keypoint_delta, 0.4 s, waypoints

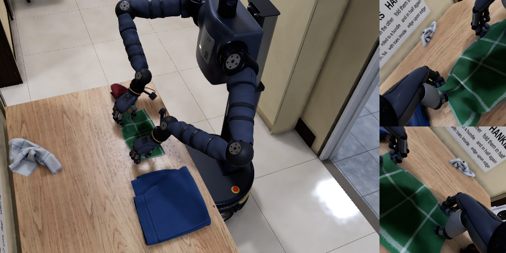R -205 1231 1138, 1 100 1, -79 1 -61, 42, tips 15 19 124, 21 76 125, 4 75 125, -12 73 122, -27 75 109. L -114 1232 940, 1 100 0, 99 -1 13, 16, tips 16 -36 121, 21 -64 124, 4 -70 124, -12 -70 122, -27 -72 109. Base. Camera 2046, 5 74 67, 100 -6 0

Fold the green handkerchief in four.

R503503503478501482526500519t501517497i500487499m500490499r500491500l500491500 L506501501490500498509500500t500498501i500505500m500507500r500508500l500509500 B500500501
